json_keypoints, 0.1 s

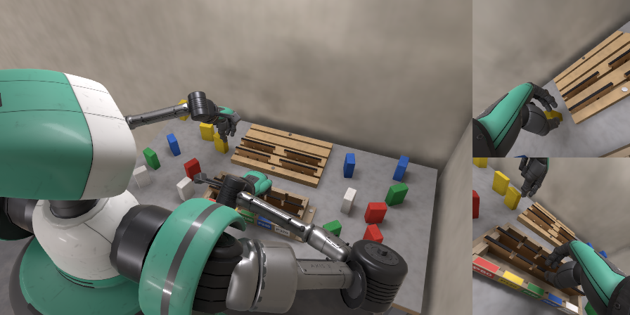R 376 -125 78, 10 -1 -100, 99 -4 10, 10, tips 15 38 124, 24 63 126, 6 63 125, -10 42 56, -22 42 51. L 553 41 108, -1 0 -100, -100 0 1, 18, tips 15 -30 125, 24 -63 126, 6 -63 125, -10 -40 66, -22 -39 59. Base. Camera -146 -391 882, 59 34 -73, 42 -90 -8
{"right": {"points": [364.0, -123.6, 197.2, 361.0, -124.3, 76.3, 390.5, -125.6, 79.2], "thumb": [14.7, 38.2, 124.4], "index": [24.0, 62.5, 125.5], "middle": [6.4, 63.4, 125.3], "ring": [-9.7, 42.0, 56.1], "little": [-22.1, 41.5, 51.3]}, "left": {"points": [555.2, 40.8, 227.6, 534.4, 40.8, 107.9, 572.5, 40.8, 107.3], "thumb": [14.6, -30.1, 124.6], "index": [24.2, -63.3, 125.7], "middle": [6.2, -63.1, 125.3], "ring": [-9.9, -39.8, 65.9], "little": [-21.6, -39.4, 59.3]}, "base": [0.0, 0.0, 0.000]}

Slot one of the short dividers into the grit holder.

{"right": {"points": [381.7, -138.9, 231.9, 372.7, -138.9, 110.7, 411.3, -140.3, 114.1], "thumb": [14.7, 30.6, 124.4], "index": [24.0, 63.6, 125.6], "middle": [6.4, 64.4, 125.3], "ring": [-9.7, 41.0, 62.1], "little": [-22.1, 40.5, 55.3]}, "left": {"points": [559.3, 1.9, 204.2, 538.9, 0.8, 84.4, 577.0, 1.1, 84.0], "thumb": [14.7, -30.1, 124.6], "index": [24.1, -63.3, 125.7], "middle": [6.1, -63.2, 125.3], "ring": [-9.9, -40.1, 65.3], "little": [-21.1, -39.6, 58.4]}, "base": [0.1, -0.1, 0.000]}
